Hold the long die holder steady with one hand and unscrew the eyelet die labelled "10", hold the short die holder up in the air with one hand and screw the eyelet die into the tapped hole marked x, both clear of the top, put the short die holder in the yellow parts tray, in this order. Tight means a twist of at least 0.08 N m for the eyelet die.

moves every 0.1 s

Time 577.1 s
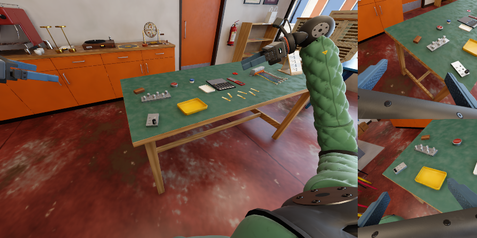C540 R566539391420555524537512592110e660608319 L384537362531551580588515456110e316600249

R499498498500500500460 L499499499500500500474
R496500500499500499460 L501500500
R492502502498501498460 L503502503500501500500
R485505506496503497460 L505506507499503501500
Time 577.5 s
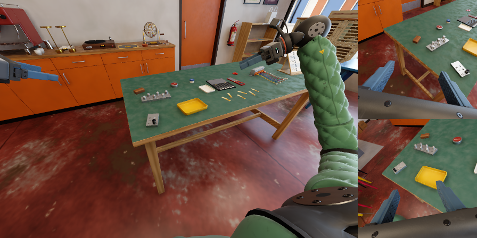C540 R564540392421557524538514591060e660606320 L385538364532552579588515455084e316601250

R477509510494504496462 L507510512498504501500
R471512512493505495500 L510513515497505501500
R468513513492506494500 L512515518497505501500
R467513514492506494500 L513515519498506501500
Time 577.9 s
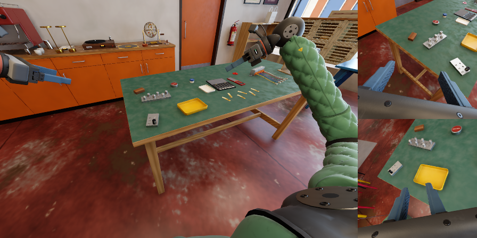C540 R552546398428566522546521586032e662595324 L390544371537556575584515448084e319602257

R466514515491507494500e476495536 L514516521497507501500
R463515516491507493500e464507544 L515518522497507501500
R460516517491508492500e459506546 L517521525497508502500
R460516517491508492500 L517521526497508502500
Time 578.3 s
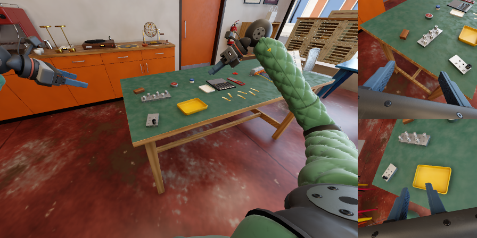C540 R536553405438576520557527577032e651594340 L397553382543560567577514438084e324605266

R459517517491509492500 L518520526496508501500
R457517518490510491500 L519521527496509501500
R457517518491510491500 L518522527497509501500
R457517519492510491500 L518522527497509501500
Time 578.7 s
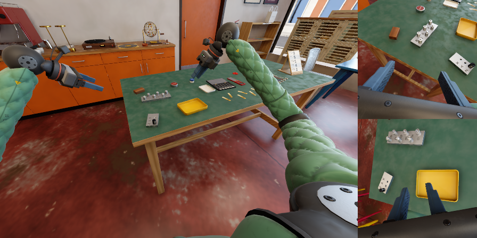C540 R518562414451586516571529564032e633593356 L405563394551564557568511427084e331608276

R457516519492510491500e459489532 L519521527497509501500
R458516518492510491500e466478529 L519521527497508501500
R459516518493510491500e463477528 L519522527497508501500
R458517518493511491500e463477526 L519521527497509501500
